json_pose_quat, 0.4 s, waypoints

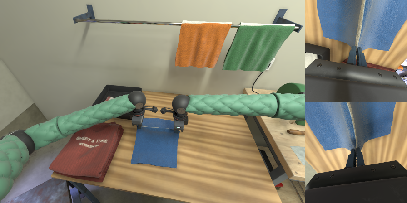R 622 -134 898, 5 -1 -100, 99 -14 5, 4. L 652 72 898, 6 -1 -100, -99 14 -6, 5. Base. Head 0 41. Camera 148 -1 1532, 75 0 -66, 0 -100 0
{"right": {"position": [0.622, -0.134, 0.898], "rotation": [0.022, 0.756, 0.654, 0.015], "gripper": 0.004}, "left": {"position": [0.652, 0.072, 0.898], "rotation": [0.017, -0.654, 0.756, -0.023], "gripper": 0.005}, "base": [0.000, 0.000, 0.000], "head": [0.002, 0.716]}

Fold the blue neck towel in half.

{"right": {"position": [0.640, -0.136, 0.960], "rotation": [0.046, 0.755, 0.653, 0.036], "gripper": 0.000}, "left": {"position": [0.671, 0.069, 0.959], "rotation": [0.036, -0.653, 0.756, -0.044], "gripper": 0.007}, "head": [0.005, 0.717]}
